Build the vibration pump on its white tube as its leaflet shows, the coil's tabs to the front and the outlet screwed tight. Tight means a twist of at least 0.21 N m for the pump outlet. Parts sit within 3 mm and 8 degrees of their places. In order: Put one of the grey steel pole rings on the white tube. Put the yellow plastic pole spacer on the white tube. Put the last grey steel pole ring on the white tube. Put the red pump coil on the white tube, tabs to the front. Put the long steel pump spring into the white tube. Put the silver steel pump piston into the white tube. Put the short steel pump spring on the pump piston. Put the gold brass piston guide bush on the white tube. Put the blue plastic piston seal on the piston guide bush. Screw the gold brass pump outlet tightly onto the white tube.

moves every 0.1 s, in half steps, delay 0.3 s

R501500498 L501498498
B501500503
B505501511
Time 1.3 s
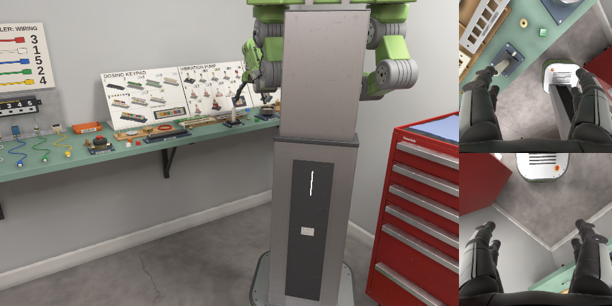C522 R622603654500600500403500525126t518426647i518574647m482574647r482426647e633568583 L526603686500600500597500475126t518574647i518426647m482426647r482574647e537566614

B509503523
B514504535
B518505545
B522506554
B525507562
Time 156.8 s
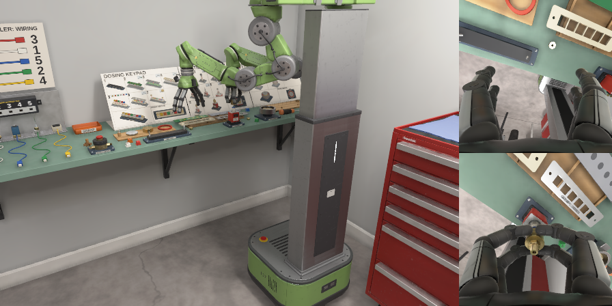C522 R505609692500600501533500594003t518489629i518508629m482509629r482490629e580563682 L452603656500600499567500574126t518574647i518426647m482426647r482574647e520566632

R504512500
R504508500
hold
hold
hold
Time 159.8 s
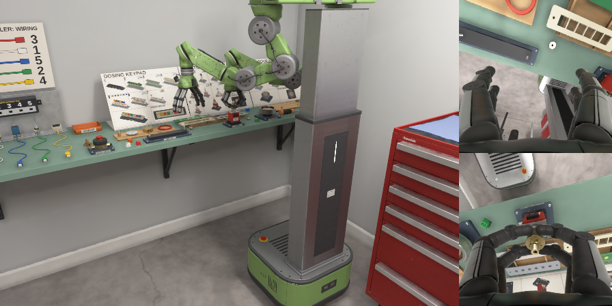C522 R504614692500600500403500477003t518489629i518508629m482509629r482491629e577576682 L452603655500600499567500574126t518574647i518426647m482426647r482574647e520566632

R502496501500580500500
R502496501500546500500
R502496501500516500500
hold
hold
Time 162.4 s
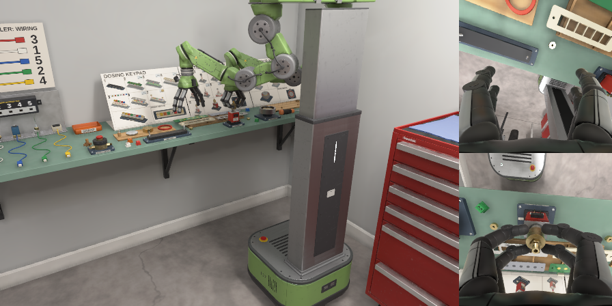C522 R504614692500600501426500432017t518484631i518516630m482516631r482483631e579571682 L452603656500600499567500574126t518574647i518426647m482426647r482574647e520566632

R503498499501394498500
R503498499501394498500
R503500499500394500500
R503500499500396500500
R503498499500394500500
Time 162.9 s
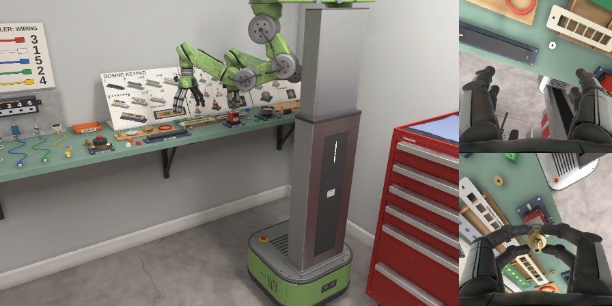C522 R504614692500600500517500401017t518484631i518516630m482516631r482483631e579567682 L452603656500600499567500574126t518574647i518426647m482426647r482574647e520566632

R503498499500394500500
R503498499500394500500
R503498499500394500500
R503498499500394500500
R503498499500394500500
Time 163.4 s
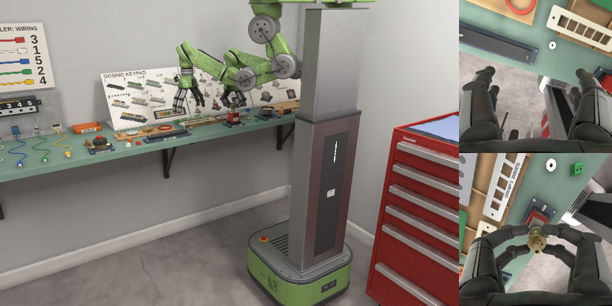C522 R504614692500600500592500461017t518484631i518516630m482516631r482483631e580563682 L452603656500600499567500574126t518574647i518426647m482426647r482574647e520566632

R503498499500394500500
R503500499500394500500
R504500500500394500500
R504498500500394500500
R503498499500396500500e499498502
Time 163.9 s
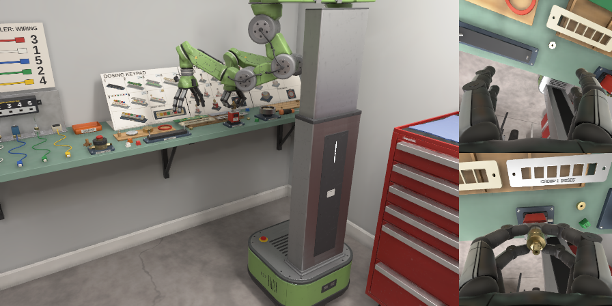C522 R504614692500600501582499557017t518484631i518516630m482516631r482483631e580558681 L452603656500600499567500574126t518574647i518426647m482426647r482574647e520566632

R503498499500402500500
R503498499500416500500
R503498499500442500500t500505500i500495500m500495500r500505500
R503498499498472499500
Ri500495500m500495500r500505500
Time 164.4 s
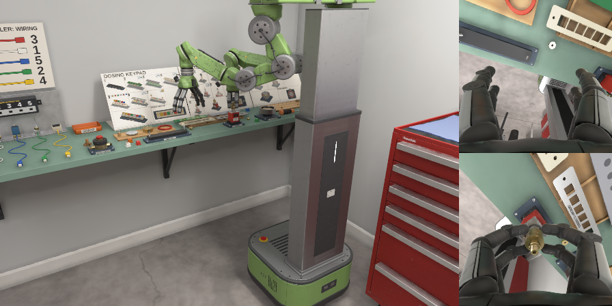C522 R504614692500600501491499600017t518484631i518516630m482516631r482483631e581555681 L452603656500600500567500574126t518574647i518426647m482426647r482574647e520566632

Rt500500499i500498499m500498499r500502499
R503500499t500502498i500496497m500495497r500505497
hold
R503498499502518501500t500501499i500498499m500497498r500504498
R502498501502548501500t500502499i500497499m500496498r500505497
